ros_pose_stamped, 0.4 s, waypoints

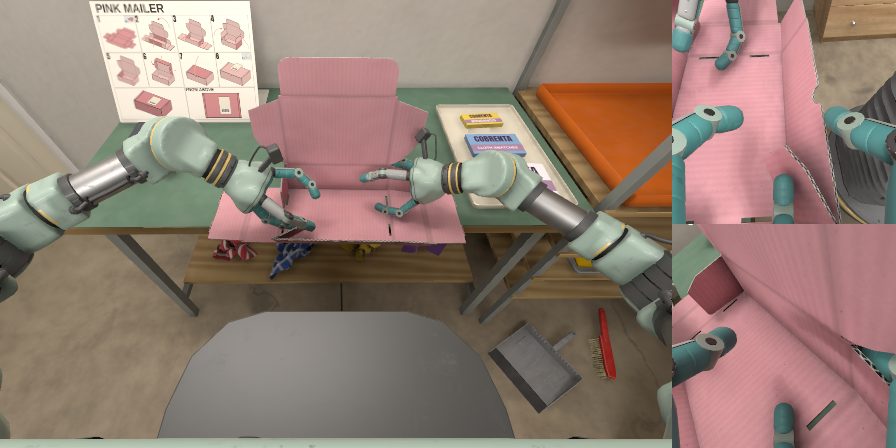R 576 -92 53, 37 80 -47, 34 -59 -74, 81, tips 0 -49 147, 43 24 146, -42 24 147. L 460 61 91, -5 -77 -64, -89 -26 38, 70, tips 0 43 147, 38 -22 147, -37 -22 147. Base. Head 0 52. Camera 99 0 525, 61 0 -79, 0 -100 0
right_pose: {position: {x: 0.5758, y: -0.0924, z: 0.0527}, orientation: {x: -0.855, y: -0.064, z: -0.250, w: 0.451}}
right_gripper: {position: 0.0812}
right_thumb: {thumb_x: 0.0000, thumb_y: -0.0486, thumb_z: 0.1466}
right_index: {index_x: 0.0426, index_y: 0.0238, index_z: 0.1465}
right_middle: {middle_x: -0.0420, middle_y: 0.0241, middle_z: 0.1468}
left_pose: {position: {x: 0.4598, y: 0.0610, z: 0.0910}, orientation: {x: 0.767, y: -0.480, z: 0.201, w: 0.375}}
left_gripper: {position: 0.0701}
left_thumb: {thumb_x: 0.0000, thumb_y: 0.0430, thumb_z: 0.1468}
left_index: {index_x: 0.0376, index_y: -0.0216, index_z: 0.1469}
left_middle: {middle_x: -0.0369, middle_y: -0.0219, middle_z: 0.1469}
base: {forward: 0.0000, left: 0.0000, turn_left: 0.000}
head: {pan: 0.000, tilt: 0.908}

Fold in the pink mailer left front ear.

right_pose: {position: {x: 0.5718, y: -0.0907, z: 0.0403}, orientation: {x: -0.853, y: -0.063, z: -0.251, w: 0.453}}
right_gripper: {position: 0.1022}
right_thumb: {thumb_x: 0.0000, thumb_y: -0.0487, thumb_z: 0.1466}
right_index: {index_x: 0.0392, index_y: 0.0206, index_z: 0.1458}
right_middle: {middle_x: -0.0700, middle_y: 0.0471, middle_z: 0.1408}
left_pose: {position: {x: 0.4564, y: 0.0592, z: 0.0895}, orientation: {x: 0.763, y: -0.487, z: 0.196, w: 0.377}}
left_gripper: {position: 0.0697}
left_thumb: {thumb_x: 0.0000, thumb_y: 0.0427, thumb_z: 0.1471}
left_index: {index_x: 0.0381, index_y: -0.0215, index_z: 0.1465}
left_middle: {middle_x: -0.0362, middle_y: -0.0201, middle_z: 0.1458}
